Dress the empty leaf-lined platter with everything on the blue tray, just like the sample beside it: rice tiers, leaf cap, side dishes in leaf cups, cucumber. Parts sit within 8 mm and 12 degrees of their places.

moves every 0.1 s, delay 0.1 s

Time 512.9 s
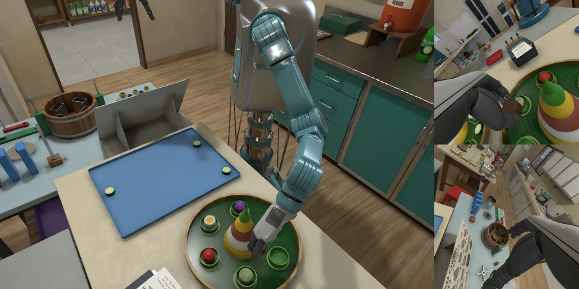C541 R425585522500600500400500497096t515488623i521606624m504606625e464567588 L530675349492600504561502579028t515475624i521431625m505431625e573639432

L529528509
L516524505500499499500
L506515502
hold
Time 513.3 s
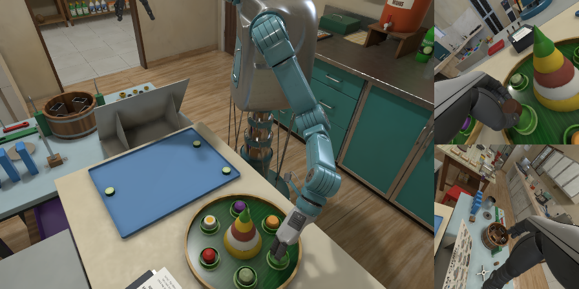C541 R425585523500600500400500497096t515488623i521606624m504606625e464567588 L543686353492600504558502581028t515475624i521431625m505431625e577642439

hold
hold
L501507502
L501513503
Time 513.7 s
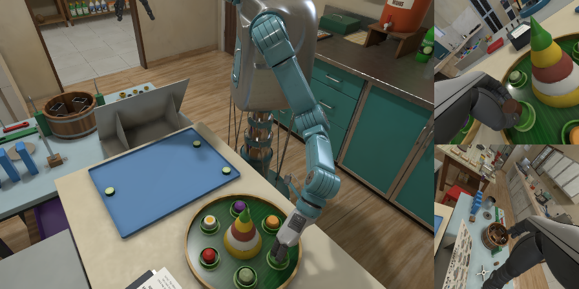C541 R425585522500600500400500497096t515488623i521606624m504606625e464567588 L543688353492600504558501581028t515475624i521431625m505431625e577642440

L501516502
L500513500t501493499i500505499m499502500
L500508500t500498500i500502500m500501500
L500503500t500501500i500499500m500499500
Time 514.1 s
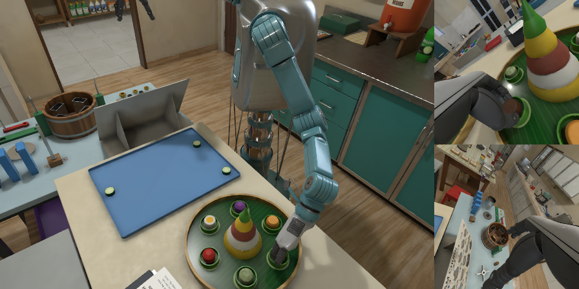C541 R425585522500600500400500497096t515488623i521606624m504606625e464567588 L544694354492600504558501581029t515475624i521431625m504431625e576644441

L500501500t500501500i500499500m501498500
Lt500501500i500498500m500498500
Lt500502500i500498500m500497500
Lt500504500i500496500m500496500
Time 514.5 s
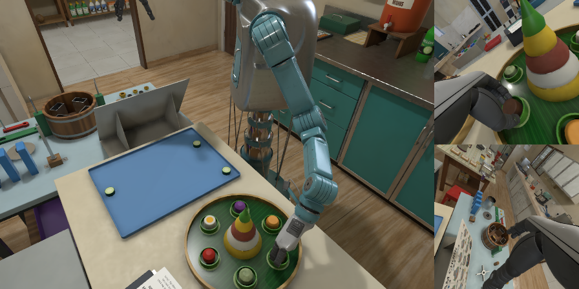C541 R425585522500600500400500497096t515488623i521606624m504606625e464567588 L544694354492600504558501581033t515477624i521429625m505429625e575644441

hold
Lt500503500m500498500
hold
L500494501
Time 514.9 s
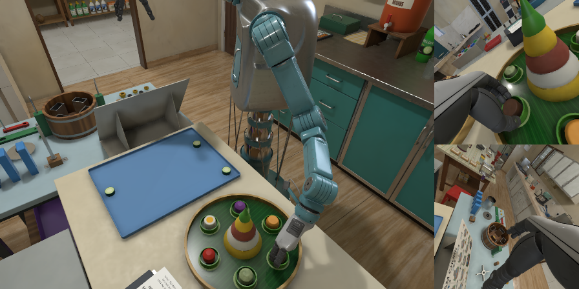C541 R425585522500600500400500497096t515488623i521606624m504606625e464567588 L544694354492600504558501581040t515481624i521425625m505426625e575644441

L500483502
L499479512500505500500t500501500m500499500
L497486530500512500500i500499500
L496494544500517499500t501500500i499500500m500500501e515505528
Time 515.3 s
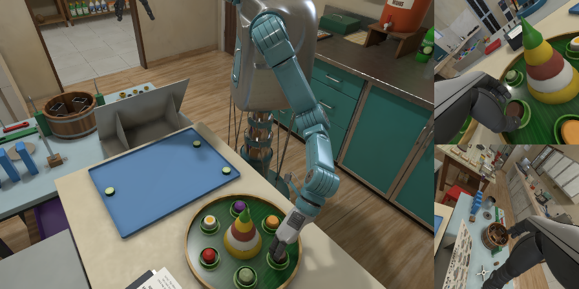C541 R425585522500600500400500497096t515488623i521606624m504606625e464567588 L543688358493600504562501579041t515481624i521425625m504425625e578643442

L495498550499519499500m500501500
L493499550499520499500i500501500
L491500550500521500500
L490501550500521500500t499500500
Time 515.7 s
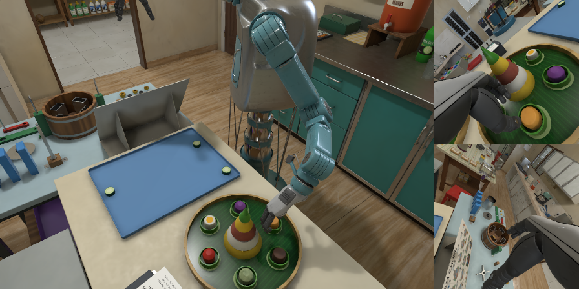C541 R425585523500600500400500497096t515488623i521606624m504606625e464567588 L541687378496600504580501559041t516481624i521425625m504425625e584645454

L488501550500520499500
L485501549500520499500
L482500548500520500500e504500522
L481500547499520500500e502501520
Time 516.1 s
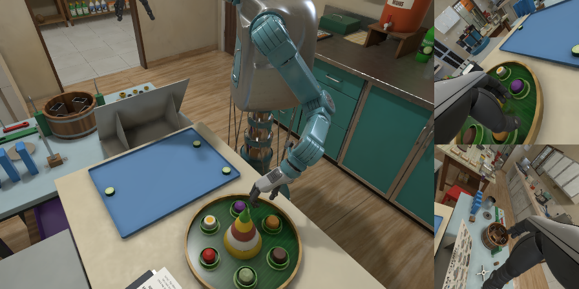C541 R425585523500600500400500497096t515488623i521606624m504606625e464567588 L536687398498600504594500534041t515481624i521425625m505425625e589644465

L479500546499520500500e504498516
L477501545499520500500e511491507
L475500543499520500500e510491502
L473500543500520500500e503497501
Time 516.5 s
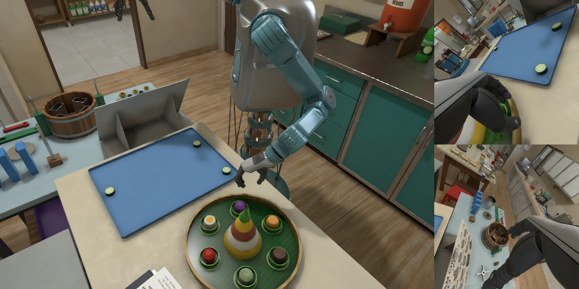C541 R425585523500600500400500497096t515488623i521606624m504606625e464567588 L526687417500600502600500506041t515481624i521425625m505425625e591643472

L471500541500520500500e501498494
L469503540499520500500e506492481
L470507538499520500500e508488469
L474511533500517501500e505489467
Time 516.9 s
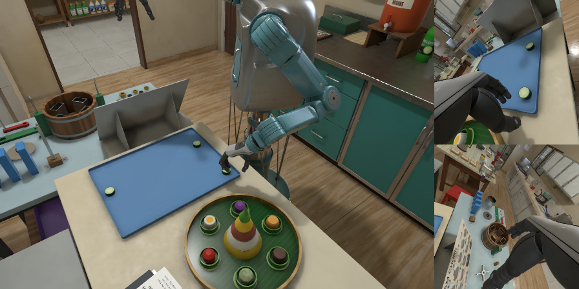C541 R425585523500600500400500497096t515488623i521606624m504606625e464567588 L514688434501600500597500477041t515481624i521425625m505425625e593640469

L482516523500511501500e500493473
L490515513500506500500e499496483
L496508505
hold
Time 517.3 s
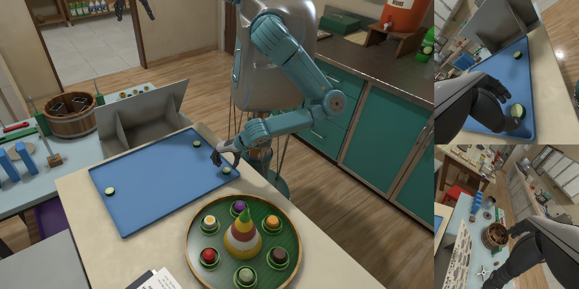C541 R425585522500600500400500497096t515488623i521606624m504606625e464567588 L508693442501600500593499463041t515481624i521425625m505425625e594637458

hold
hold
L499508500e501498495
L499515500t500498500i500503500m500502500
L500517500t500492500i500508500m500508500
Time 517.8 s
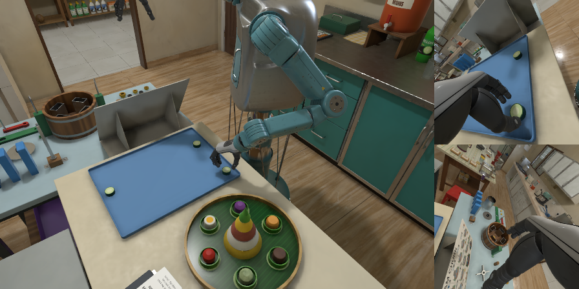C541 R425585523500600500400500497096t515488623i521606624m504606625e464567588 L507694442500600500593500463041t515481624i521425625m504425625e594637457

L500513500t500488500i500511500m500511500
L500507500t500497500i500502500m499500500
L501503500t501494499i500503499m500499500
Lt501490497i499505498m500500499
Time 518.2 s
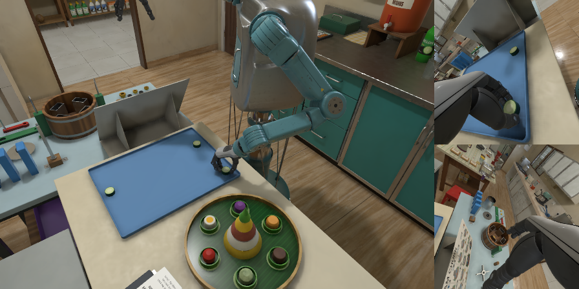C541 R425585523500600500400500497096t515488623i521606624m504606625e464567588 L507699442500600500593500463029t515476625i521432626m504432625e593638457

L500499500t501491498
L501490499t501491498i500508498m500504499
L502481496500497501500
L507477488500491500500
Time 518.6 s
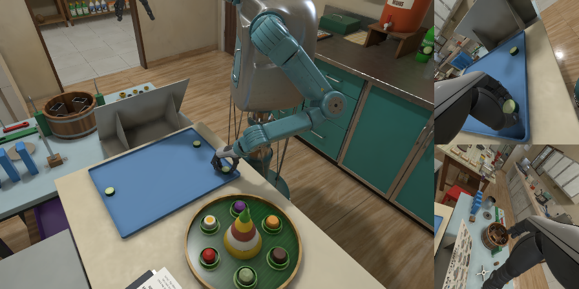C541 R425585522500600500400500497096t515488623i521606624m504606625e464567588 L507698442500600500593500463027t515474624i521432625m504431625e593637457

L511478481500485500500
L513482477500482500500
L514488476500480500500
L515492475500480500500
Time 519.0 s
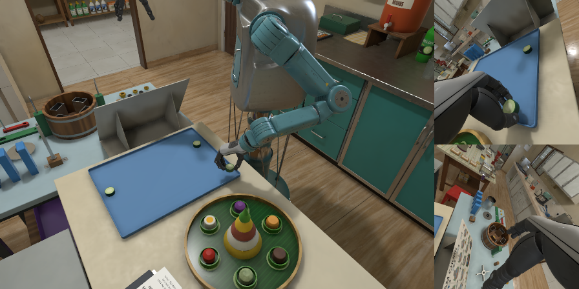C541 R425585522500600500400500497096t515488623i521606624m504606625e464567588 L511690436500600500598500481027t515474624i522432625m504432625e598633460

L515495475500480500500
L515497475500480500500e501503517
L515499475499481500500
L514500475499481500500
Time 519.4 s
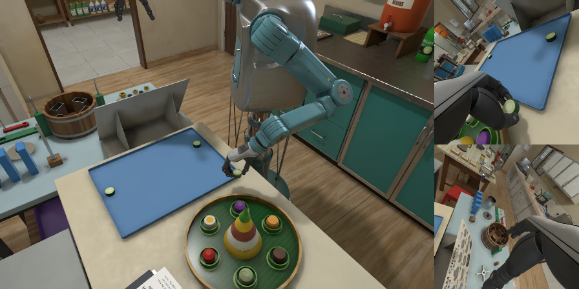C541 R425585522500600500400500497096t515488623i521606624m504606625e464567588 L518687425500600501600500510027t515474624i522432625m504432625e599633466

L514500475500480500500
L515500475500480500500
L515500475500480500500
L515500476500481500500
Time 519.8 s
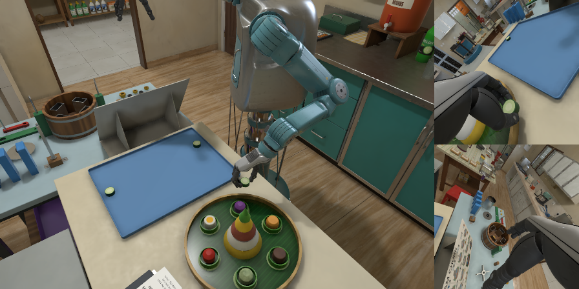C541 R425585522500600500400500497096t515488623i521606624m504606625e464567588 L524687415499600500593500537027t515474624i522432625m504432625e598635471

L514500476500481500500e499500500
L514500475499480499500e499501498
L515500475499480499500e495506500
L514500475500480500500
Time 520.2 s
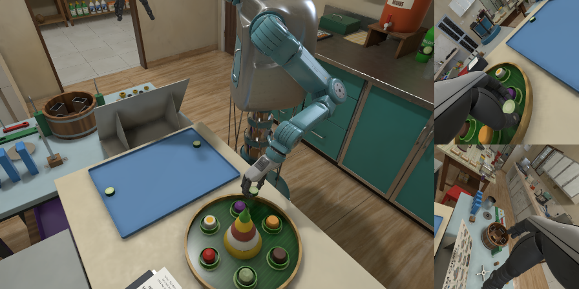C541 R425585522500600500400500497096t515488623i521606624m504606625e464567588 L530687405500600500579500562027t515474624i522432625m504432625e598636471

L514500475500481500500
L514500475499481500500
L515500475499480500500
L515500476500480499500
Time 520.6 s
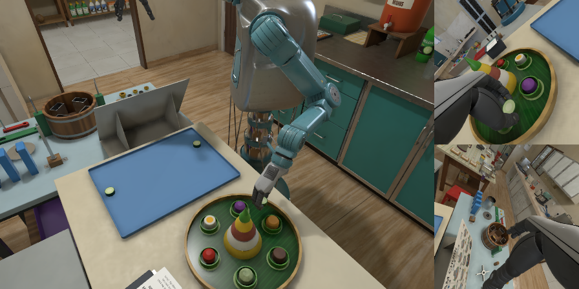C541 R425585522500600500400500497096t515488623i521606624m504606625e464567588 L536687394499600500559500581027t515474624i522432625m504432625e593640471

L515499475500481499500
L514499475500481500500
L514500475500480500500
L514500475499480499500
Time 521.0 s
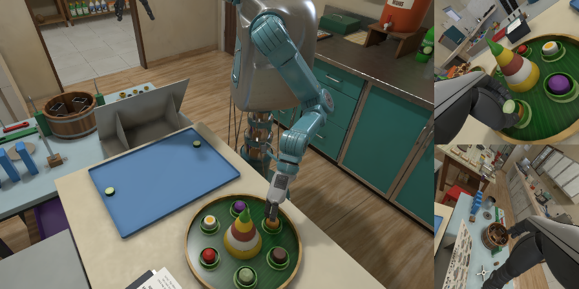C541 R425585522500600500400500497096t515488623i521606624m504606625e464567588 L542687384499600501534500594027t515474624i522432625m504432625e588645468

L514500475499480499500
L514501476500481500500
L514502477500482500500
L511505481500485500500
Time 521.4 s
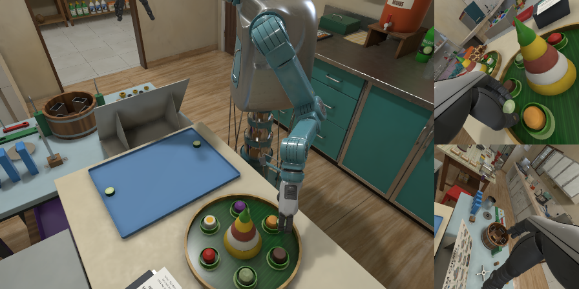C541 R425585522500600500400500497096t515488623i521606624m504606625e464567588 L548687374499600500506500600027t515474624i522432625m504432625e581649463

L508507487499489499500
L504506493
hold
L500500500500500500500
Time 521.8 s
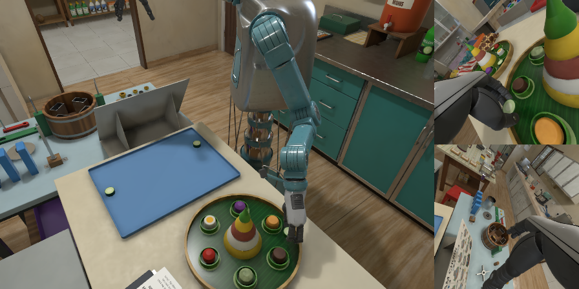C541 R425585522500600500400500497096t515488623i521606624m504606625e464567588 L552689368500600500489500599027t515474624i522432625m504432625e577651459

hold
hold
L500510501
L501520502
L501523502
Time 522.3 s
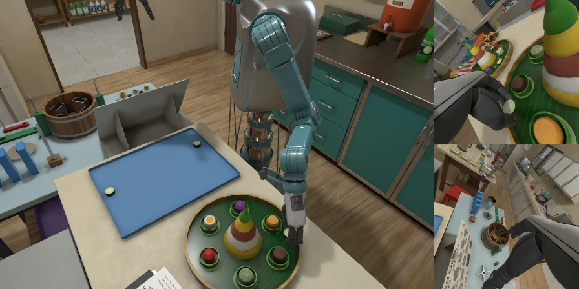C541 R425585522500600500400500497096t515488623i521606624m504606625e464567588 L552692368500600500489500599027t515474624i522432625m504432625e577651459

L500519501t501493499i499505499m500502500
L500512500t500498500i500502500m500501500
L500506500t500501500i500499500m500499500
Lt500501500i500499500
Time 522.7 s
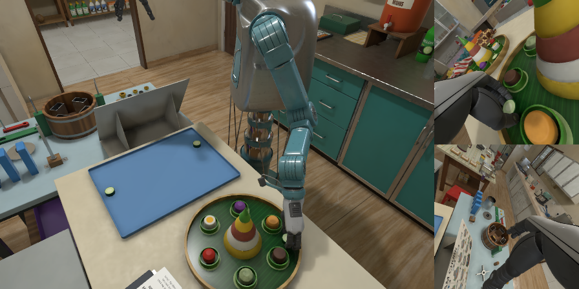C541 R425585522500600500400500497096t515488623i521606624m504606625e464567588 L552699368500600500489500599028t515475624i522432625m504432625e575652461

Lt500501500i500498500m500498500
Lt500502500i500498500m500497500
Lt500503500i500497500m500497500
hold
L500500500t501503500
L500494500
L499483501t500501500
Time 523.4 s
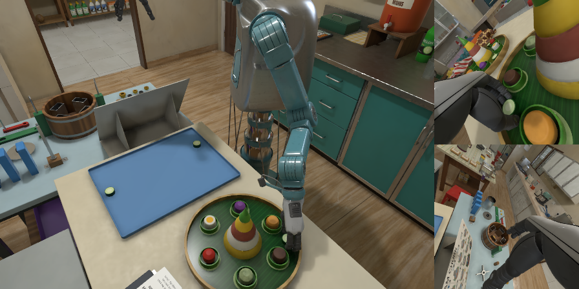C541 R425585522500600500400500497096t515488623i521606624m504606625e464567588 L552699368500600500489500599036t515478624i522428625m504428625e575652461

L496476507500504500500
L492476517500511500500
L488481525500517500500t500502500i500498500m500498500
L486489529500519500500
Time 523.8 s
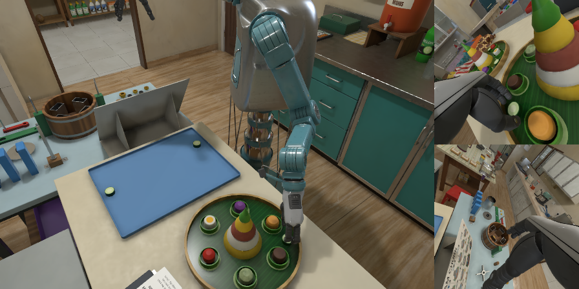C541 R425585522500600500400500497096t515488623i521606624m504606625e464567588 L550691371500600500496500600037t515480624i522428625m504428625e578651462

L485495530500520500500m500498500
L484498530501520500500
L483499531501520501500e519486514
L483500531500519501500e526478509
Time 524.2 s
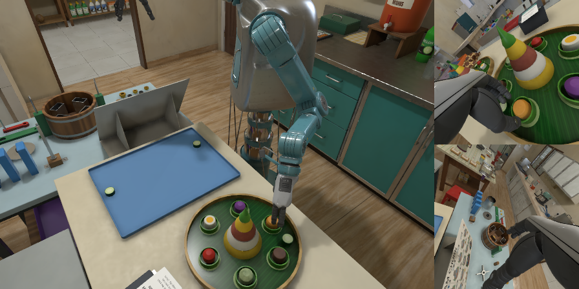C541 R425585522500600500400500497096t515488623i521606624m504606625e464567588 L544687384500600500524500597041t515481624i522426625m504425625e586647470

L482500532500519500500e530472502
L481501532501519500500e525476500
L478501531501520501500
L476501530501520501500
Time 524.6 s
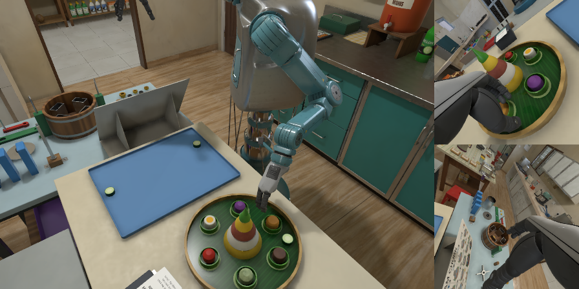C541 R425585522500600500400500497096t515488623i521606624m504606625e464567588 L536687397500600500550500587041t515481624i522426625m504425625e596637472

L475500530500520500500
L474500528500519500500
L473500527500519500500
L471500526501520500500
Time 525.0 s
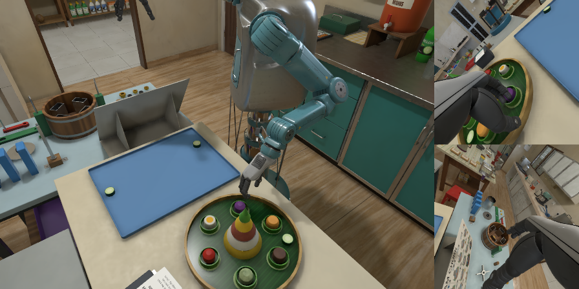C541 R425585523500600500400500497096t515488623i521606624m504606625e464567588 L526688409500600499572500569041t515481624i522426625m504425625e599634472

L470500526501520500500
L468500526501519500500
L463500528500518501500
L457499529500518501500e484509470
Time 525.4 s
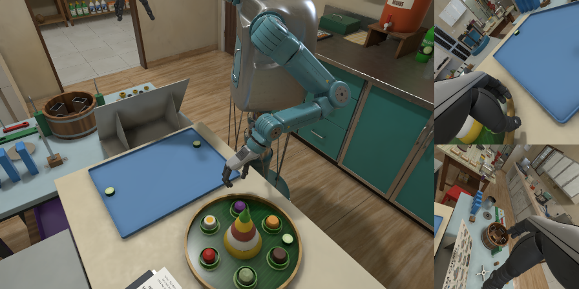C541 R425585522500600500400500497096t515488623i521606624m504606625e464567588 L514688420500600500588500547041t515481624i522426625m504425625e598634465

L454500531500515500500e478513469
L455500533501513500500e471520478
L457500536501510500500e466526491
L459499540500509500500
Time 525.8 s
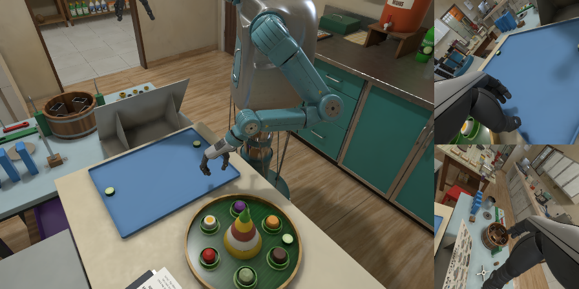C541 R425585522500600500400500497096t515488623i521606624m504606625e464567588 L495688433500600500597500526041t515481624i522426625m504425625e589641455

L463499543500508501500
L468499546500508501500
L474500550501507500500
L480500553501507500500e478513509
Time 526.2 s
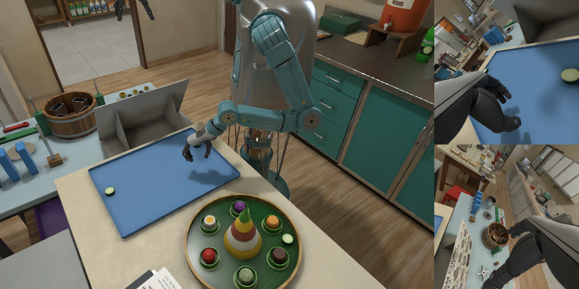C541 R425585522500600500400500497096t515488623i521606624m504606625e464567588 L480688450500600500599500514041t515481624i522426625m504425625e575651456

L490503554500506500500e487507507
L500508552500506500500e496502504
L505512545501505500500e502500504
L507514533e503499500
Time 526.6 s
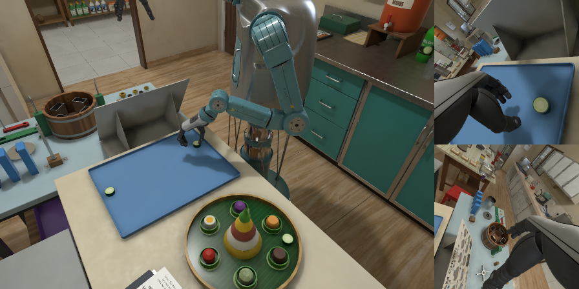C541 R425585522500600500400500497096t515488623i521606624m504606625e464567588 L475689472500600499600500505041t515481624i522426625m504425625e569655460

L505511520e503499498
L503506509e501499497
Le501499498
hold
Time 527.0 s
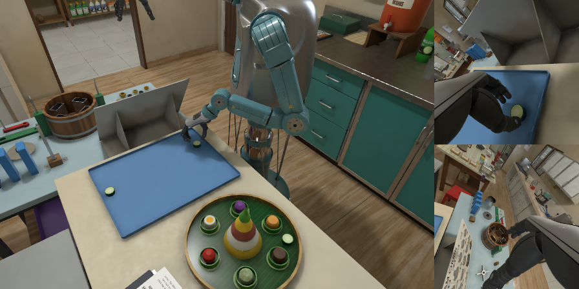C541 R425585522500600500400500497096t515488623i521606624m504606625e464567588 L476693482500600500600500502041t515481624i522426625m504425625e569654460

hold
L500508499
L500515499t500497500i499503500m500503500
L501517499t500491500i499508500m500508500
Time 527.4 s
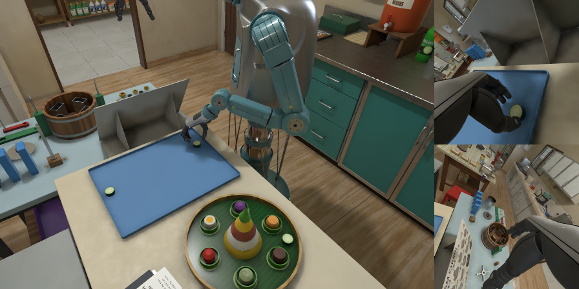C541 R425585522500600500400500497096t515488623i521606624m504606625e464567588 L477694482500600500600500502041t515481624i522426625m504425625e570654459

L500513500t500494500i500506500m500506500
L500507500t500495499i500503499m500501499
L500503500t501492498i500504498m500501499
L500501500t501490498i500505499m500502499
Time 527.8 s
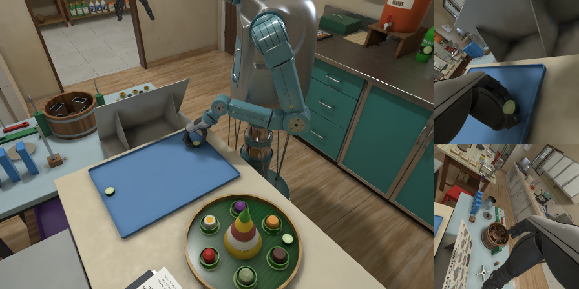C541 R425585522500600500400500497096t515488623i521606624m504606625e464567588 L477700482500600500600500502030t515476624i521431625m504431625e570654460

L500499500i500506499
L498491497
L496482492500499500500i499507499m500503500
L490474481500495500500
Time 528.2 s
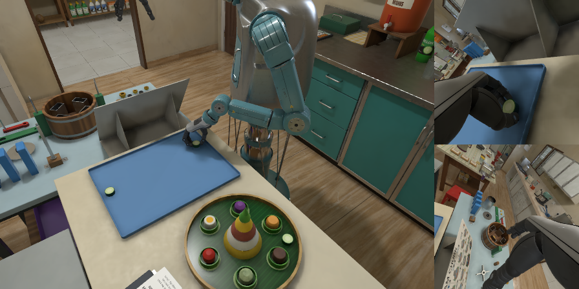C541 R425585523500600500400500497096t515488623i521606624m504606625e464567588 L477699481500600500600500502027t515473624i521431625m504431625e570654459

L485470471499490500500t501492498m500503499
L482472462500485500500
L483478457500482500500
L489484453500480500500
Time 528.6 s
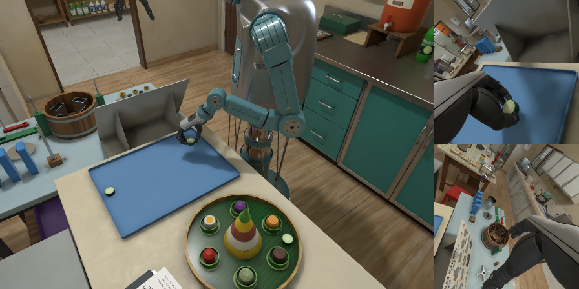C541 R425585522500600500400500497096t515488623i521606624m504606625e464567588 L471687470500600500599500515027t515474624i521432625m504432625e564656457

L496489450499480500500
L505493448499481500500
L512496448499481500500
L517499450500480500500
